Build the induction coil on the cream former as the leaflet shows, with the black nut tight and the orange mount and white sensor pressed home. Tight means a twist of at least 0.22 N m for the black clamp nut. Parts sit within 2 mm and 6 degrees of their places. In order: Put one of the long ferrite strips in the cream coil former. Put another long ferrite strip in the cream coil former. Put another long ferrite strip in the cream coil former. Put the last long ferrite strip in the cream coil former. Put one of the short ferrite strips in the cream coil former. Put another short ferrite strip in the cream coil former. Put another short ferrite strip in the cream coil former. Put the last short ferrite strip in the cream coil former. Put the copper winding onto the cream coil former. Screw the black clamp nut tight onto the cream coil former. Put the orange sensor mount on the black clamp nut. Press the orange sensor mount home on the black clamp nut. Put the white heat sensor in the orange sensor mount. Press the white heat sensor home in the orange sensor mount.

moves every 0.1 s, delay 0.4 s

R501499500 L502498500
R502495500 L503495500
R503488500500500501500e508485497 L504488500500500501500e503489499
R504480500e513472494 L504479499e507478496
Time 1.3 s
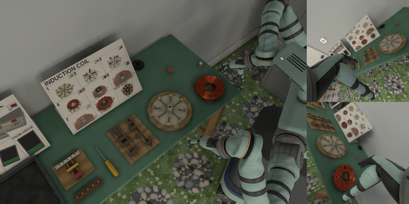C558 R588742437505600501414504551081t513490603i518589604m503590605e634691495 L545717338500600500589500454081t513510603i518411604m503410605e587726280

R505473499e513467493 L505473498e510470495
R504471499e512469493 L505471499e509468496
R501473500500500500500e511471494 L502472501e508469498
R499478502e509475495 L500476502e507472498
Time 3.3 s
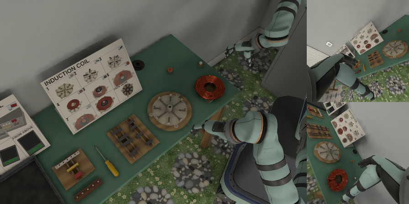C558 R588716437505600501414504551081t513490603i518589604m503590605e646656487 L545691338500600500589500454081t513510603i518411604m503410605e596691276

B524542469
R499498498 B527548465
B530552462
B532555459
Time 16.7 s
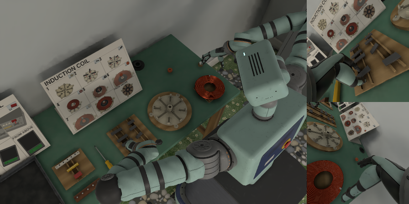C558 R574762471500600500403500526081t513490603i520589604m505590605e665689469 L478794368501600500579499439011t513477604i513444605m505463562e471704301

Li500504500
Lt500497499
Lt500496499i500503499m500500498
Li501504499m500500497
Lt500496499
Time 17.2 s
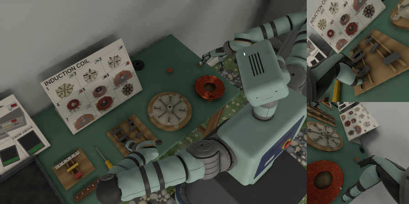C558 R575762471500600500403500526081t513490603i520589604m505590605e665689469 L478794368501600500579500439007t513474605i513447605m505463562e471704301

Lm500500497
L502492500
L502481501m500500498
L508475509500501500500
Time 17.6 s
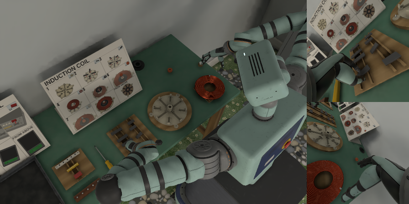C558 R575762471500600500403500526081t513490603i520589604m505590605e665689469 L478794368501600500579500439005t513472604i513448605m505463561e471704301

L518477521500502500500e494496520
L527484532500503500500e488504540
L532491539500504500500e487512553
L535496542500504500500e490518560
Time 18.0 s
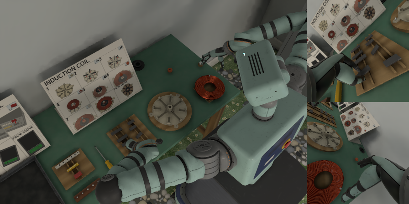C558 R575762471500600500403500526081t513490603i520589604m505590605e665689469 L479789369500600500579500439004t513472604i513448605m505463558e471701300

L536497543500504500500e496518563
L536498542500504500500e502516563
L536498542500505500500e508514561
L536499542500505500500e513512559
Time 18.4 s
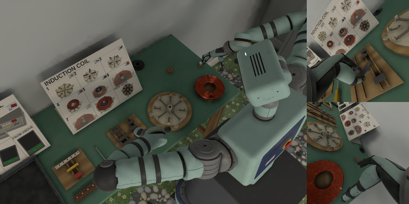C558 R575762471500600500403500526081t513490603i520589604m505590605e665688469 L491784384501600500576500435004t513472604i513448605m505463558e466705322

L536499542501504500500e517510555
R500499499 L535498542501504500500e521508551
L535498541501504499500
L533500539501504499500
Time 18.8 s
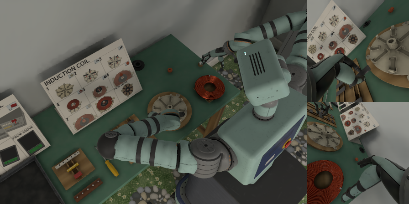C558 R575762471500600500403500526081t513490603i520589604m505590605e665688469 L506784404500600499571499430004t513472604i513448605m505463557e469712349

L529504535501504500500
L522508526501503500500
L513512515
L506510506501501499500
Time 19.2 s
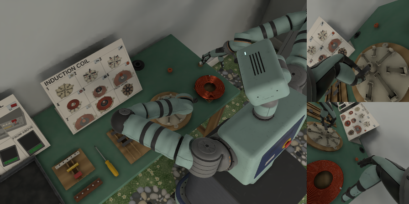C558 R575762471500600500403500526081t513490603i520589604m505590605e665688469 L522784423500600499567499426004t513472604i513448605m505463557e479715371

L501504501
hold
hold
Lt501497499i500504499
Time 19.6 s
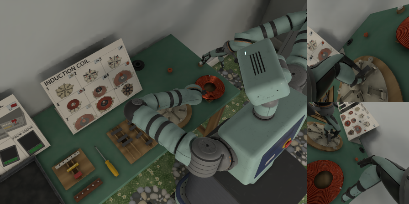C558 R575762472500600500403500526081t513490603i520589604m505590605e665688469 L530789433500600499564499423004t513472604i513448605m505463557e486720378

hold
hold
hold
hold
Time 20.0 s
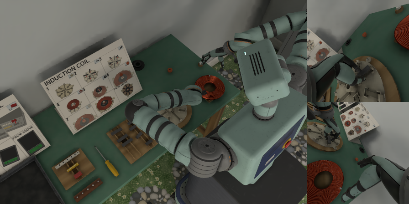C558 R575762471500600500403500526081t513490603i520589604m505590605e665688469 L530789434501600500564499423004t513472604i513448605m505463557e486721378

hold
hold
L499498498
hold
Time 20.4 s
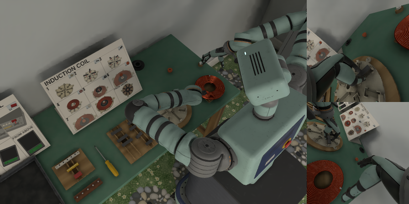C558 R575762471500600500403500526081t513490603i520589604m505590605e665688469 L530789434501600500564499423005t513473604i513448605m505463557e486721378

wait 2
L500502498500500501500
L500506498500499501500
L500506499
L500504500
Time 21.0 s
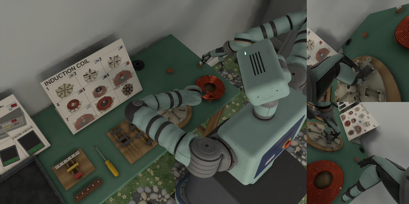C558 R575762471500600500403500526081t513490603i520589604m505590605e665688469 L530789434501600500564500423005t513473604i513448605m505463557e485720377

L501502499
L502500497
L501500497
L499500499
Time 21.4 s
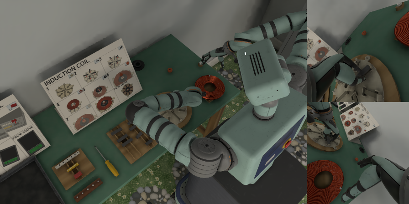C558 R575762471500600500403500526081t513490603i520589604m505590605e665688469 L530792434500600500565500424005t513473604i513448605m505463557e486723378

hold
hold
hold
Lt500498500i500502500
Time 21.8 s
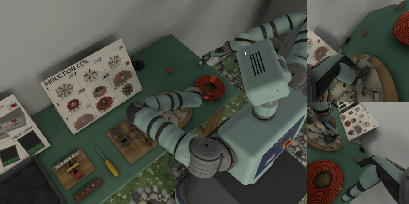C558 R575762471500600500403500526081t513490603i520589604m505590605e665688469 L530793433500600500565500424005t513473604i513448605m505463557e487723378

Lt500499500i500501500
Lt500501500i500499500
Lt500502500i500498500
Lt500502500i500497500
Lt500503500i500496500
Lt500504500i500494500m500500502
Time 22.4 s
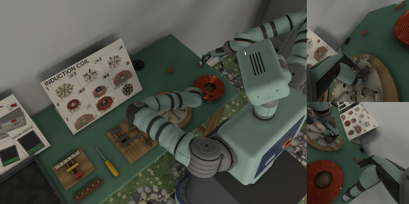C558 R575762471500600500403500526081t513490603i520589604m505590605e665688469 L530793433500600500565500424005t513473605i513448605m505463557e486723378

Lt500504500i500494500m500501503
Li500494500
Li499496500m500500502
L500493499m500499502
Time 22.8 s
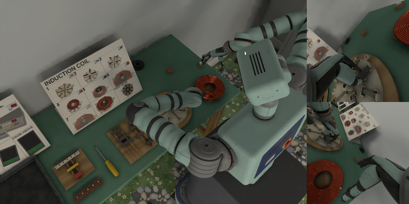C558 R575762471500600500403500526081t513490603i520589604m505590605e665688469 L530793433500600500565500424008t513475605i513446605m505463557e486723378

L500482498
L493478492i500502500e491482494
L480482481m500500501e482482482
L470488471
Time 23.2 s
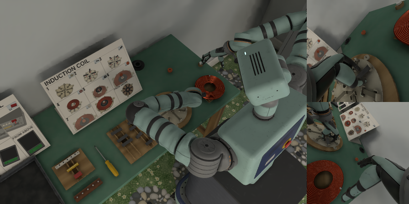C558 R575762471500600500403500526081t513490603i520589604m505590605e665688469 L530793433500600500565500424015t513479605i513439605m505464560e486722378

L464494466
L462497464i500501500
L462499462
L461499462e482489448
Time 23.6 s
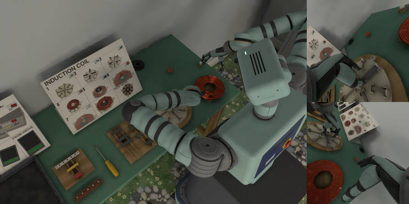C558 R575762472500600500403500526081t513490603i520589604m505590605e665688469 L525785428500600500565500424015t513479605i513440605m505463562e479715370

L461499463e486486446
L461499463e490486443
L461499462500499500500e496485444
L461499463e501484446
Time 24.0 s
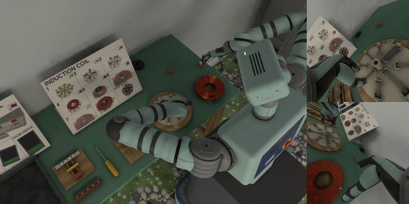C558 R575762471500600500403500526081t513490603i520589604m505590605e665688469 L510784414500600500565500424015t513479605i513441605m506463562e470713353

L462499464e505483449
L464501465
L466503468
L473506475
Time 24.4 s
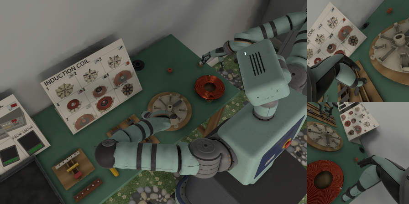C558 R575762471500600500403500526081t513490603i520589604m505590605e665688469 L490784396500600500565500424015t513479605i513441605m506463562e466705321

L484510484
L492509492
L498504497
hold
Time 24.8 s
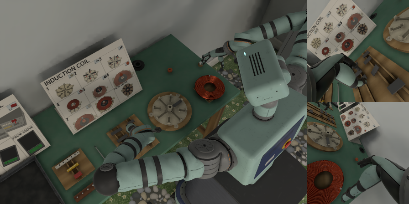C558 R575762471500600500403500526081t513490603i520589604m505590605e665688469 L475786381500600500565500424015t513479605i513441605m506463562e470699304

hold
hold
hold
hold
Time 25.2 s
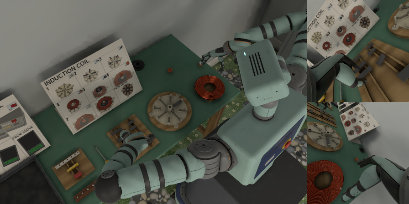C558 R574762471500600500403500526081t513490603i520589604m505590605e665688469 L472789378500600500565500424015t513479605i513441605m506463562e471700303

hold
L501498501
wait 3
L498503503500510501500t500499500i500501500
L496508507500520501500t500496499i500504499m500500499
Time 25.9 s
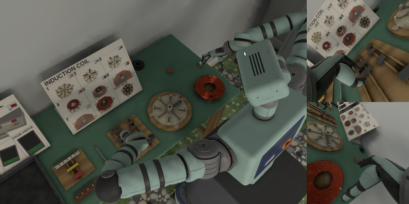C558 R574762471500600500403500526081t513490603i520589604m505590605e665688469 L472789378500600500565500424015t513479605i513441605m506463562e470700303

L496511505500517500500t500498500i500502500m499500500
L497511502501509500500t500497500i500502500
L499506501t500497500i500502500m500500499
Lt499500500i500500501m500500501
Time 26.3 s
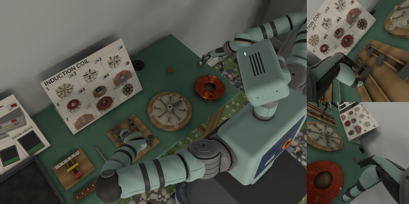C558 R575762471500600500403500526081t513490603i520589604m505590605e665688469 L471790379499600500557500418014t513479605i513442605m506463562e470701303

Lt500497499i500503499m500500499
Lt500502500i500500501m500500501
Lt500499500i500503500
Lt500497500i500504500
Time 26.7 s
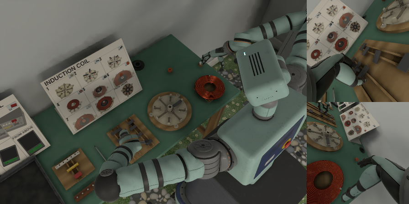C558 R574762471500600500403500526081t513490603i520589604m505590605e665688469 L470795381499600500546501411009t513476604i513444605m505464561e470703304

hold
Lt500499500
Lt500498500i501504499m500500499
Lm500500498
Lt500497499i500504499m500500497
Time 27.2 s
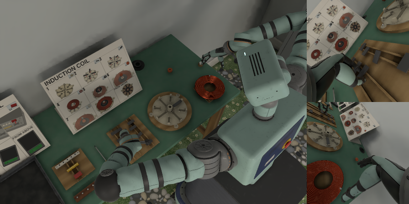C558 R574762471500600500403500526081t513490603i520589604m505590605e665688469 L470795381499600500546501411008t513475604i513446606m505464562e470703304

Lt500496499
L501496499m500500498
L502486500500501500500m500500498
L505476504500504500500
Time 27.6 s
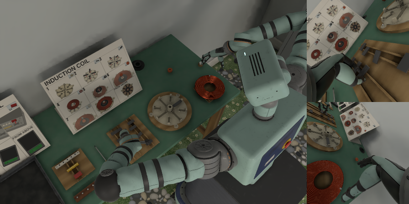C558 R574762471500600500403500526081t513490603i520589604m505590605e665688469 L470794381499600500546501411006t513474604i513449605m505464561e470703304

Re499501501 L514475516500514500500e499484509
L523480529500524500500
L529488537500530500500
L532495540500533500500
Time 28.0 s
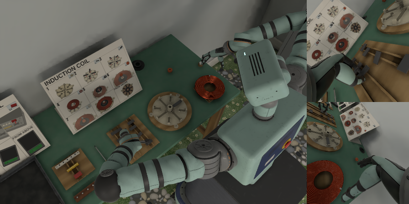C558 R574762471500600500403500526081t513490603i520589604m505590605e665688469 L470792381499600500546501411005t513474604i513449605m505463559e470701304

L534497540500534499500
L535498540500534499500
L535498541501534500500
L533498541501534501500e540459603
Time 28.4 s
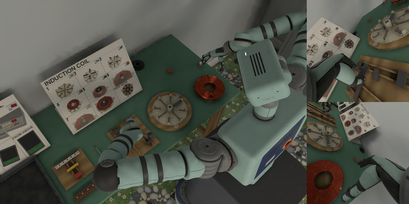C558 R575762471500600500403500526081t513490603i520589604m505590605e665688469 L481784395500600500509500400005t512474604i513449605m505463558e468695318

L531497541501533501500e548474590
L533498538500533500500e544494570
Re498499501 L532502535499532500500e533511550
L529507531500528500500e523522537
